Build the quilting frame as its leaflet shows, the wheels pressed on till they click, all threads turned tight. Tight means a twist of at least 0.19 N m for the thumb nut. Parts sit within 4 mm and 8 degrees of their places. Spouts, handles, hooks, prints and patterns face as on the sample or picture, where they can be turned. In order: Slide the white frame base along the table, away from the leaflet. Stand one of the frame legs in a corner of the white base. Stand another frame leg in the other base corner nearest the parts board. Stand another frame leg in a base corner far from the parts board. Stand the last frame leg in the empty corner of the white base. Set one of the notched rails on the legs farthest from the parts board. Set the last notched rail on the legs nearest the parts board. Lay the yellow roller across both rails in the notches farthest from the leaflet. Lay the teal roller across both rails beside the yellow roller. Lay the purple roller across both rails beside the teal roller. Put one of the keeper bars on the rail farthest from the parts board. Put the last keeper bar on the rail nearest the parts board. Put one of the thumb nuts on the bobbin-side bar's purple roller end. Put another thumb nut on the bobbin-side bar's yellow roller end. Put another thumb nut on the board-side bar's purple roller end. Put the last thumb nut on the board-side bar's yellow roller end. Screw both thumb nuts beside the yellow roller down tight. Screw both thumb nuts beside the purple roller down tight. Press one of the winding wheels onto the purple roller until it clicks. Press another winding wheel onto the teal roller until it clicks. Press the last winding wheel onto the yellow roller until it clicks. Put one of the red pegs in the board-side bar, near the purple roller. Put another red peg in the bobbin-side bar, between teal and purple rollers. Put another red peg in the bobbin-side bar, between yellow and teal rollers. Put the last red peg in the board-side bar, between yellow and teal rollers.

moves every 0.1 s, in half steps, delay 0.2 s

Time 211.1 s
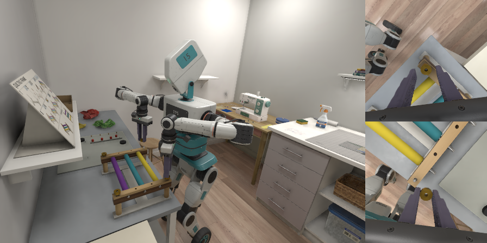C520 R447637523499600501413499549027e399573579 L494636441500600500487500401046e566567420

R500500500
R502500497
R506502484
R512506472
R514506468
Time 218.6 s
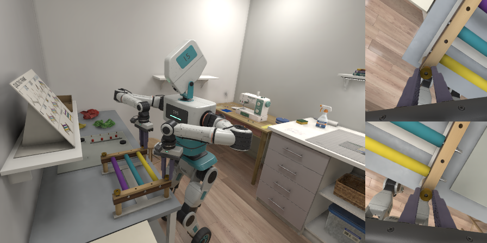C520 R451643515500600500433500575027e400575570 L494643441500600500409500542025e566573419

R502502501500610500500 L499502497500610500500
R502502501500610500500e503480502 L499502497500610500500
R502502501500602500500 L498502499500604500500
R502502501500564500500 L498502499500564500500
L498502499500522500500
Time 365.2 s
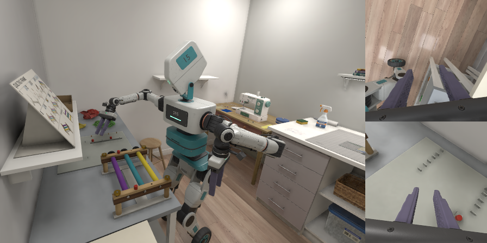C520 R361645555474577442410502543034e432588647 L547633414500600500447500415061e613591440

R440542561502506501500e485502490
R450542541502506501500e482502488
R464536524e482502488
R482520509502502501500e488502492
Re497500498
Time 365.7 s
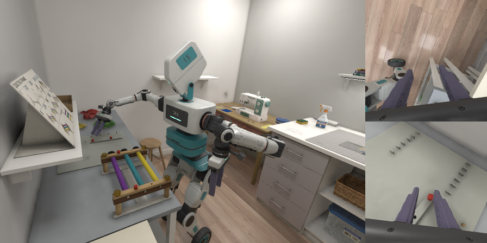C520 R344656573469577443413501548034e429589646 L547633414500600500447500415061e613591440

R500500500
hold
R501504498e497486498 Le504486505
R498518492
R493534486
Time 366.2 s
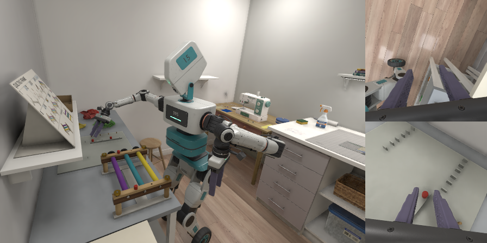C520 R342659574469577444413500549034e428589644 L547633414500600500447500415061e613591440

R495536487500502500500
R495524489
R498512496
R498504499
hold
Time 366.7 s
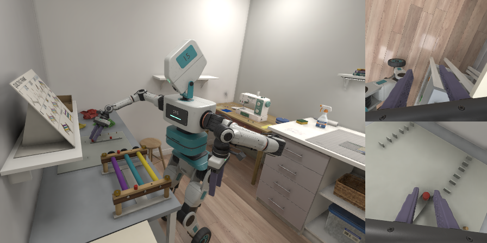C520 R341666571468577444413500550034e424588642 L547633414500600500447500415061e613589441

hold
R500500500500500500474
hold
hold
hold
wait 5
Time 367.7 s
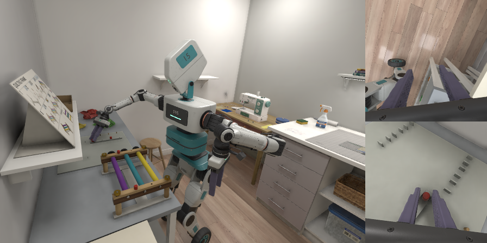C520 R340666571468577444413500550017e424588641 L547633414500600500447500415061e613589441

hold
R505474496500498500500
R513446487500496500500
R534432467501492498500
R551434453504490498500
R562440443504490498500
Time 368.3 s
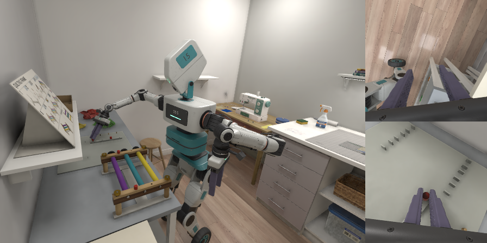C520 R342661570469577444413500549015e426587643 L547633414500600500447500415061e613589441

R570448439503488499500
R572456435503488499500
R574460434503488499500
R576464431501486498500
R579468430501486498500
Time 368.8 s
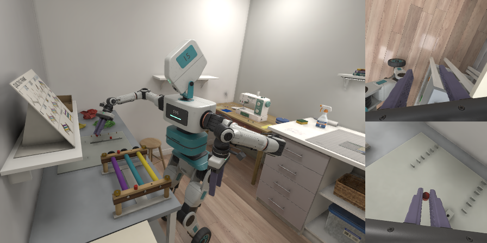C520 R359645554474579444408499540015e429586645 L547633414500600500447500415061e613589441

R579472430501486498500
R577476432501486498500
R579478430501486498500
R580478428501486498500
R580480428501486498500
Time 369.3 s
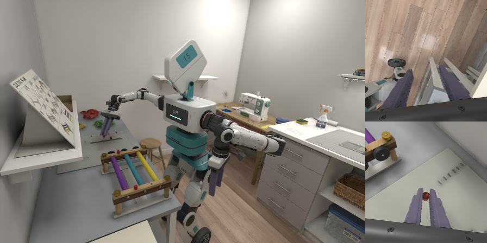C520 R380637535482580443404499528015e424586641 L547633414500600500447500415061e613589441

R580484428499486497500
R580486428499486497500e458496445 Le501500498
R580486428499486497500e457490435
R580488428498486499500
R581490429498486499500
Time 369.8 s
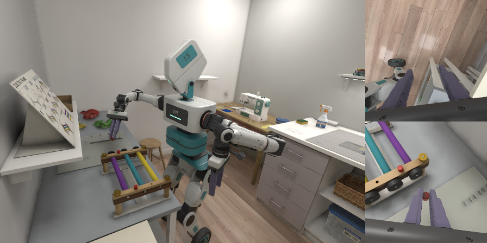C520 R402632515491581442401500516015e413586629 L547633414500600500447500415061e613589441

R580492428498486499500
R578494427498486499500
R579494426498486499500e472488399
R578496427498488499500e479488394
R578498427498488499500e487492395
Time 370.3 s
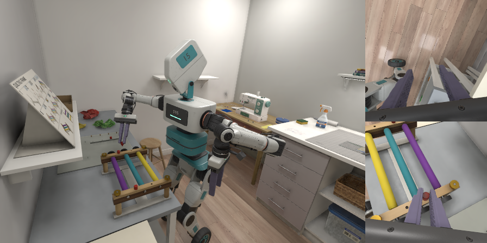C520 R424629495499581441400501503015e401585606 L547633414500600500447500415061e613589441

R578500427497486498500e497496394
R578500424496488499500e503496396
R578502424496488499500e512496397
R576504423496488499500 Le500500500
R573506424496488499500
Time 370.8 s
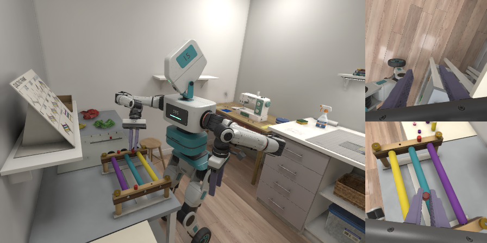C520 R445629475507580440400501491015e398582576 L547633414500600500447500415061e613589441

R573510424496488499500
R571514423496490499500
R561516423496490499500
R554520428496490499500
R537522441496494499500
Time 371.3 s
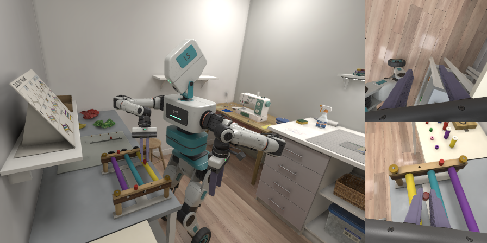C520 R466631453513578439402501480015e406583549 L547633414500600500447500415061e613589441

R522520457494496501500
R508510477
hold
hold
hold
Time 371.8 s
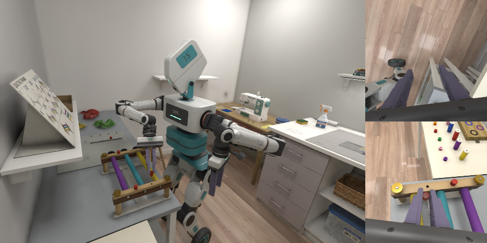C520 R475636439517576438403500474015e413587536 L547633414500600500447500415061e613589441

hold
hold
R505504479
R508508460
R510508456503500499500
R507506464
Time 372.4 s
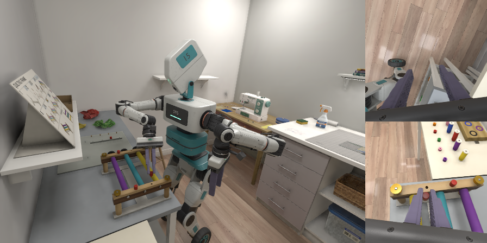C520 R475636437517576437403500474015e414587535 L547633414500600500447500415061e613589441

R503508481
R499514494
R500516500
R500516500
R500520500500500500500
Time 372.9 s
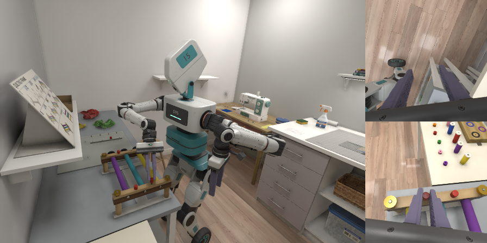C520 R477639430517577438403500474015e419589530 L547633414500600500447500415061e613589441

R499528502
R499526502
hold
hold
R499528502
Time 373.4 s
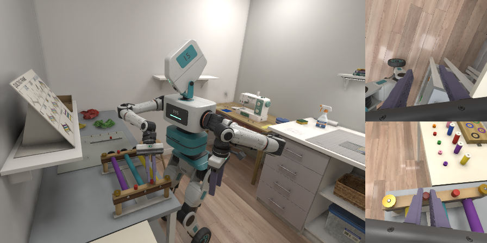C520 R477640430517575436403500474015e418590531 L547633414500600500447500415061e613589441

R499532502
R499536502
R499538502
hold
hold
hold
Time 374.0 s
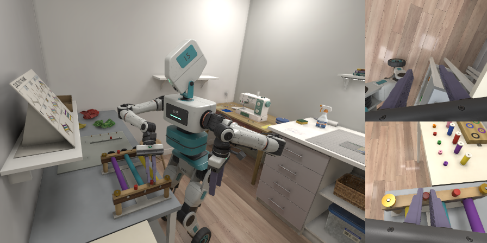C520 R477642430517575436403500474015e418591531 L547633414500600500447500415061e613589441

R500534500
R500536500
hold
hold
R499520502
R499506502
R500502500
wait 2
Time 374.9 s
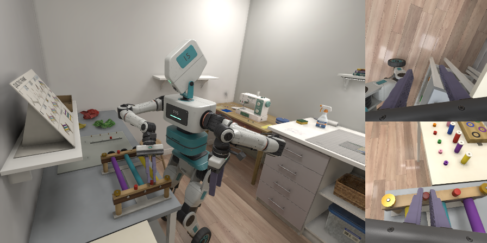C520 R477642430517576437403500474015e418591531 L547634414500600500447500415061e613589441

hold
R499502502500500500519
hold
hold
hold
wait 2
